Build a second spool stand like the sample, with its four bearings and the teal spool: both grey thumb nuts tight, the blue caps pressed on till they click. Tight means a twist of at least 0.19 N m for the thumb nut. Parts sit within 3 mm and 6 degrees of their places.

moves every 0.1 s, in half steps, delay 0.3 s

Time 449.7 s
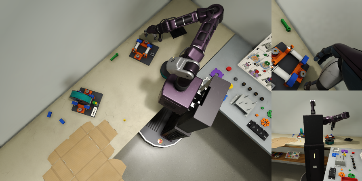C573 R523785436502600504411500546051t512508605i520571606m505571605r492534555l482533550e605716426

hold
B501503502
B502511506
B504523513
B507535520
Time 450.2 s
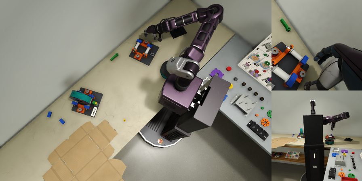C573 R523785437502600504411500546051t512508605i520571606m505571605r492534555l482533550e605716426

B509545526
B510553530
B510559533
B511563536
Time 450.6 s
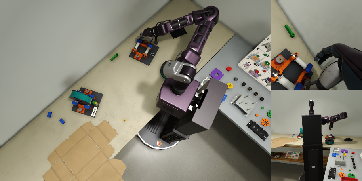C573 R516785431502600504410500544051t512508605i520571606m505571605r492534555l482533550e595717421

B511564537
B511562536
B511559533
B510553530
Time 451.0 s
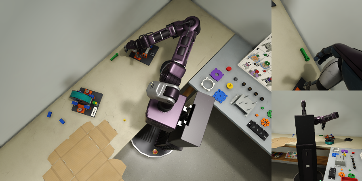C573 R486785403502600504406500534051t512508605i520571606m505571605r492534555l482533550e569717404

B508544525
B506533519
B504521512
B502509506
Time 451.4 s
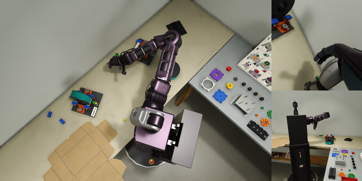C573 R461785375501600504403500525051t512508605i520571606m505571605r492534555l482533550e544716385

R503500502
hold
hold
hold
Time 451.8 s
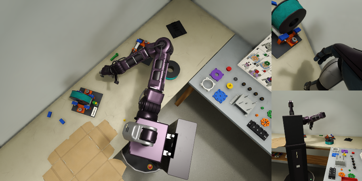C573 R452785363501600505402500521051t512508605i520571606m505571605r492534555l482533550e534716376

hold
hold
hold
R475486479500504500500
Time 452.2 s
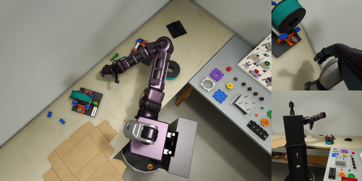C573 R453785364501600504402500521051t512508605i520571606m505571605r492534555l482533550e535716376

R454474460500508500500
R450472455497508501500
R459476464497508501500
R464478467500508500500e444602501
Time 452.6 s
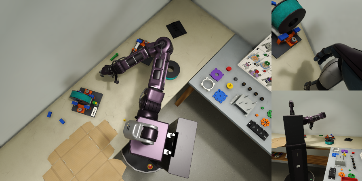C573 R451784362501600504402500521051t512508605i520571606m505571605r492534555l482533550e533719377

R464478467500506500500e436562499
R463478466500504500500e441510502
R466480468500506500500e451474506
R469480470499506502500e456456505
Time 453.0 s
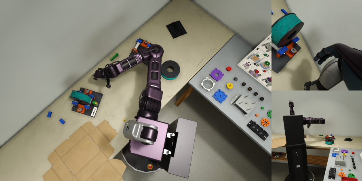C573 R442779354501600503404500527051t512508605i520571606m505571605r492534555l482533550e523743379

R472480474499506502500e462454504
R472480474499506502500
R464476467500506500500
R448468451498508499500
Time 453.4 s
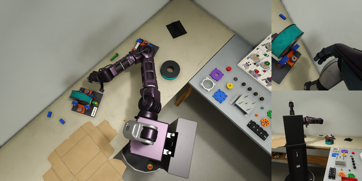C573 R435775348501600502405500531051t512508605i520571606m505571605r492534555l482533550e511741380

R433458442499512502500
R426462434499514502500e402412459
R421472431499514502500e400416444
R419496427499514502500e401434435
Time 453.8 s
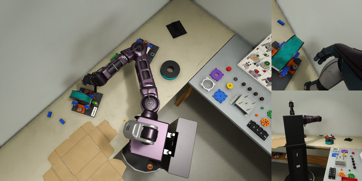C573 R427770341501600501407500536051t512508605i520571606m505571605r492534555l482533550e498731378

R419524430499516502500e404448424
R426550437499514502500e410464419
R431568440499512502500e415478415
R436576444500512500500e420504418
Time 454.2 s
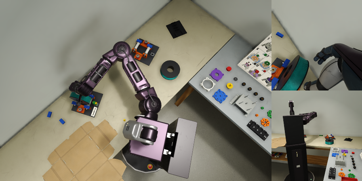C573 R411765327500600500411500545051t512508605i520571606m505571605r492534555l482533550e477714367

R438578445500512500500e425532422
R436580444501510503500e431554426
R438580445501510503500e439564426
R438578445499510502500e445572423
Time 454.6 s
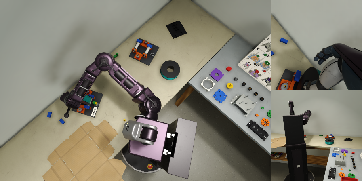C573 R396777315501600500416501554051t512507605i520571606m505571605r492534555l482533550e459709350

R441576444499510502500e456582425
R448572449499510502500e464578424
R455564459500510500500
R461554465500508500500
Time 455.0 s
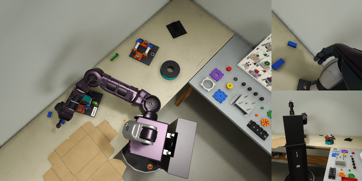C573 R382793305500600500421500561051t512507605i520571606m505571605r492534555l482533550e446721333

R471542471
R485526483499502502500
hold
hold
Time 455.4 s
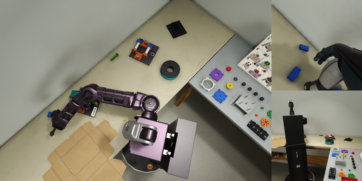C573 R371806296501600500425500566051t512507605i520571606m505571605r492534555l482533550e440735318

hold
hold
hold
R504500498
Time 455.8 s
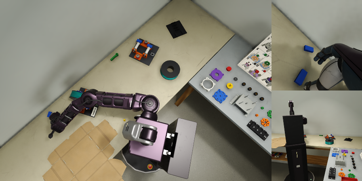C573 R369809294500600500426500567051t512507605i520571606m505571605r492534555l482533550e440739314

R506500499
hold
R503498499
hold
hold
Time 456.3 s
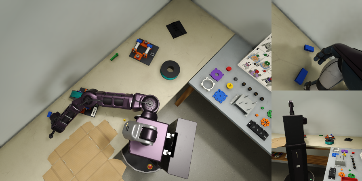C573 R370809294500600500426500567051t512507605i520571606m505571605r492534555l482533550e440739314

R501502498
R500522500e501526496
R499546502500502500500e504552491
R498556503e508562488
R499552502e507558486
R500544500e509550487
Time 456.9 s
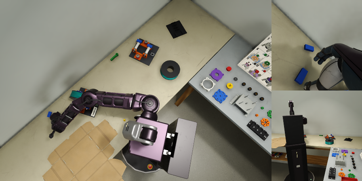C573 R370811294500600500426500567051t512507605i520571606m505571605r492534555l482533550e440741314

R503534499e506538487
R503520499502502501500e505524489
hold
R501500498500500500500
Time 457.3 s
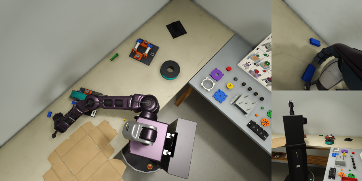C573 R369822295500600500426500568051t512507605i520571606m505571605r492534555l482533550e441752311

hold
hold
Rt500505500i500496500m500495500
hold
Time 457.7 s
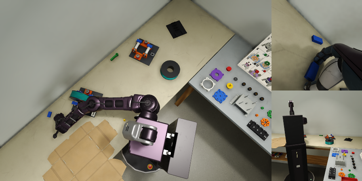C573 R369825295500600500427500568051t512507605i520571606m505571605r492534555l482533550e442755310

Rm500495500
Rt500504500i500495500m500495500
Rt500504500i500495500m500495500
Rt500504500i500495500m500495500
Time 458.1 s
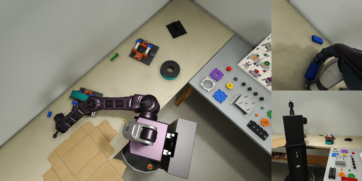C573 R369825295500600500427500568045t512510605i520569606m505568605r492534555l482533550e442755310

Rt500504500i500494500m500495500
Rt500499500i500494500m500501500
Rt501509499i500496499m500496499l500500499
Rt502519496i499493498m500492497r500500498l500500498
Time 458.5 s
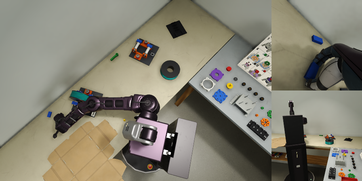C573 R369825295500600500427500568037t512514605i520563606m505563606r492534555l482533550e442755310

Rt503528493i499490497m500488496l501500498
Rt502525493i499489497r500500497l501501498
Rt502525493i499487497m499487496l501501498
Rr500500498
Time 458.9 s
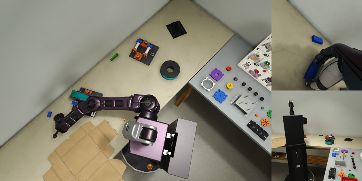C573 R369825295500600500427500568034t513515605i520562605m505562605r492534554l482533549e442755310

Rr500500498l500500498
hold
Rr500500498l500500498
R501494498
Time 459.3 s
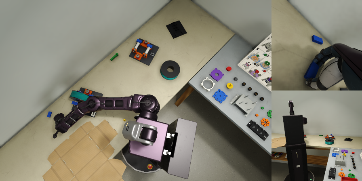C573 R369825295500600500427500568034t513516605i520562605m505562605r492534552l482534547e442755310

R503466499r500501498l500501498
R508436506
R525416521500498500500
R542412538500496500500t501525493r500501498l500501499e509426595
R557416552500496500500e515404594
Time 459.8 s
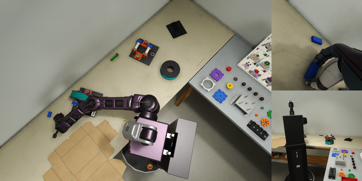C573 R369822295500600500427500568034t513516605i520562605m505562605r492534549l482534544e442754311

R564422559500496500500
R567426561499496497500
R567428561499496497500e542388564
R566428560501496498500e549384554
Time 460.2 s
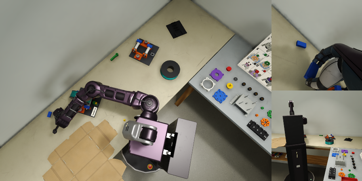C573 R376805302499600500425499566034t513516605i520562605m505562605r492535547l482535543e443739329

R567424561501496498500e562414562
R569426560499496497500e572446572
R566426563499496497500e579454569
R567428561501496498500e582460561
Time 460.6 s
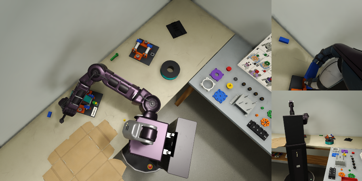C573 R388792313499600500423499564034t512516605i520562605m505562605r492535547l482535543e452718344

R567428558501496498500
R565426557501496498500
R566430560499496497500
R569438567499496497500
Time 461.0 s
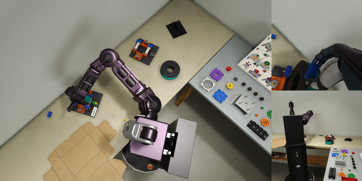C573 R403775328499600500421499561034t512516605i520562605m505562605r492535547l482535543e468708358

R572452572501494498500
R576480577
R575506578501496498500e612552540
R571530581501496498500e606572532
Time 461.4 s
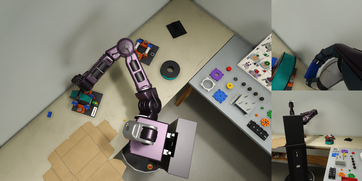C573 R415762339499600500419500559033t512516605i520562605m505562605r492535547l482535543e488705370

R566544577501496498500
R566550575
R566550575500496500500
R566552575
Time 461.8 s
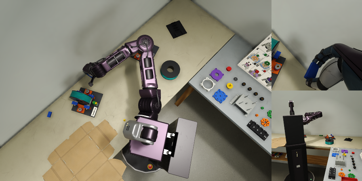C573 R431760355499600500417499556033t512516605i520562605m505562605r492535547l482535543e511716378

R566552577501496498500e590568480
R566550577
R566548575501498498500
R565550576502498501500
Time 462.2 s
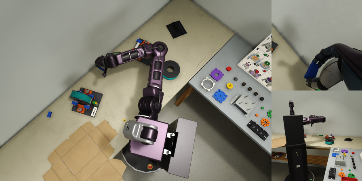C573 R446771374500600500416500554034t512516605i520562605m505562605r492535547l482535543e531735379

R565550576502496501500
R565550576e546534470
R565550576501496498500
R563550575501496498500
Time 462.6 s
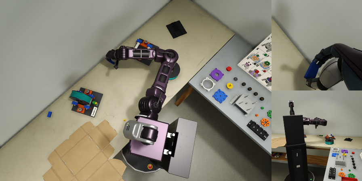C573 R460782390500600500415500552034t512516605i520562605m505562605r492535547l482535543e547745373

R565550576e520514484
R564550573500496500500e509516489
R562548572e499512497
R555542565503498499500e494510501
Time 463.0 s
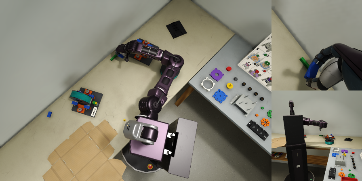C573 R474793406500600500413500549033t512516605i520562605m505562605r492535547l482535543e555750368

R550538559503498499500
R542532549
R532524538503498499500
R517514521
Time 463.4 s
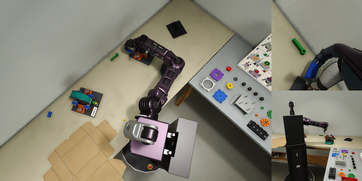C573 R487803422500600500412500548033t512516605i520562605m505562605r492535547l482535543e556752366

R506504506
hold
hold
hold
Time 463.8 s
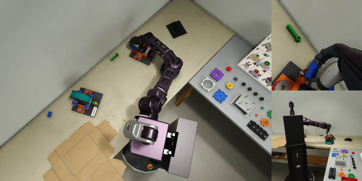C573 R494808430500600501412499547033t512516605i520562605m505562605r492535547l482535543e554754367

hold
R497498498
R495498497
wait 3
R498502496503500495500
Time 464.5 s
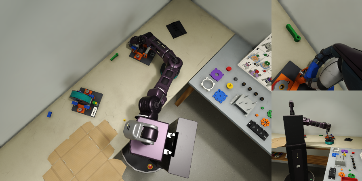C573 R494808430500600501412499547033t512516605i520562605m505562605r492535547l482535543e553754367

R496506495509500487500
R493508493515500481500
R491508492517500482500
R494508491514500486500
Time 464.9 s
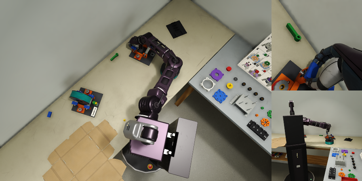C573 R494809430502600503412501547033t512516605i520562605m505562605r492535547l482535543e553753367

R497508493509500489500
R498506496503500495500
R497506498t503525493i498486497m501487496r500501500
R498504499
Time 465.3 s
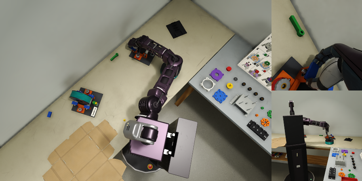C573 R493811429514598513412507547033t512516605i520562605m505562605r492535547l482535543e554750368

R499502497
hold
R501500498
R503498499
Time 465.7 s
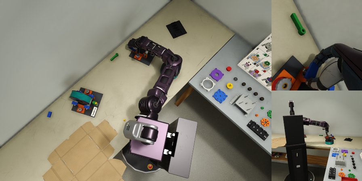C573 R493812429515598514412507547033t513516605i520561605m506562605r492536547l482535543e553750369

R504498501
R504498501
R504500501497500505500
R504502501491500511500
R504502501487500516500
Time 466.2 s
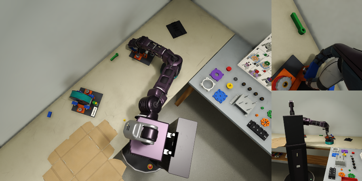C573 R493812429515598513412507547033t513516605i520561605m507562605r492536547l482535543e553750368

R504502501486500514500
R503502499487500513500
R503504499490500512500
R499504497493502510500
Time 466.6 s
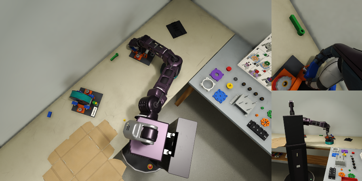C573 R494812430509599508412504547033t513516605i520562605m507562605r492536547l482535543e553751368

hold
R498500496500500500500
hold
hold
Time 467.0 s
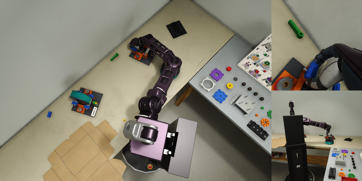C573 R494813430500600501412500547033t513516605i520562605m507562605r492536547l482535543e553754368

R498502499
R499506497
R499508497
R499512497
R499512497
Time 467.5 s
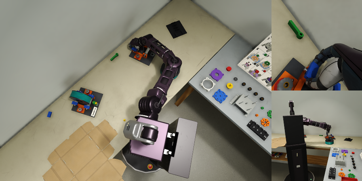C573 R494813430500600500412499547033t513516605i520561605m507562605r492536547l482535543e553754368

R499512497
R498500499
hold
hold
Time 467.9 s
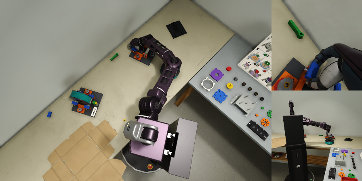C573 R494814430499600501412499547033t513516605i520561605m507561605r492536547l482535543e552754368

hold
hold
hold
R499498497t503525493i499488497m498489496
R499496497
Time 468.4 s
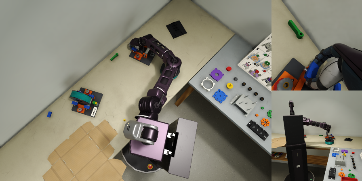C573 R494814430500600500412499547033t513515605i520561605m507561605r492536547l482535543e552754368

R499496497t503523494i499489498m499489497
R499494497
Rt502522494m500490497
Rm499489497
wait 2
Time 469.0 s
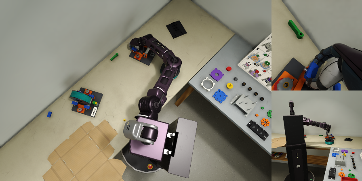C573 R494813430500600500412500547034t513515605i520562606m506562605r492536547l482535543e553754368

hold
R499500497t501511498i499494499m500495498
R499498497t499500500i501500500m501500500
R499480497t500498500i500502500m500502500
R499458497t500496500i500504500m500504500
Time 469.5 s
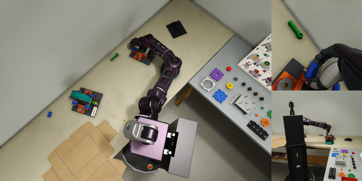C573 R494813430500600500412499547034t513515604i520562606m505562605r492536547l482535543e553754368

R498444496t500493500i499508500m500508500r500500501l500500501
R497440498t500495500m500507500r500500503l500500503
R498460499t500497500i500504500m500504500r500499503l500499503
R498484499t500501500r500498505l501498505
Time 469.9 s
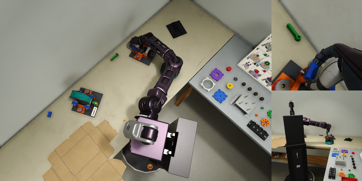C573 R494808430500600500412499547040t513512605i520565606m505565606r492536547l482535543e554752368

Rt500501500i500499500m500499500r500499503
Rr500500503l500499502
Rr500500502l500500501
R498510496l500500501
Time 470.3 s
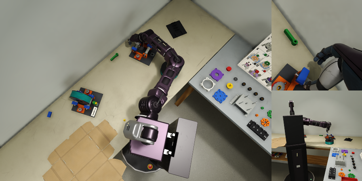C573 R494801430500600500412500547049t513509605i520570606m506570606r492535552l482534547e555750368

R498528496
R499542497498500499500r500500501l500500501
R499544497
R499538497r500499501
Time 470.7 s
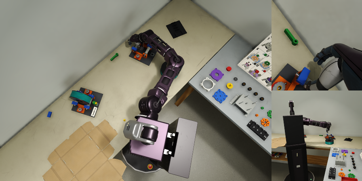C573 R494803430500600500412499547048t513509605i520569606m506569606r492534554l482533549e555750368

R499530497
R499518497
R499508497
hold
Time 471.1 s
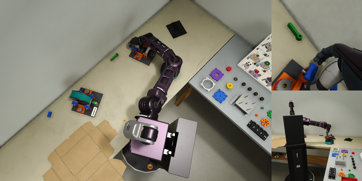C573 R494811430500600499412500547048t513509605i520569606m506569606r492534555l482533550e553752368

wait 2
Rt500505500i500496500m500495500
hold
Rt500505500m500495500
Rt500504500i500494500m500494500
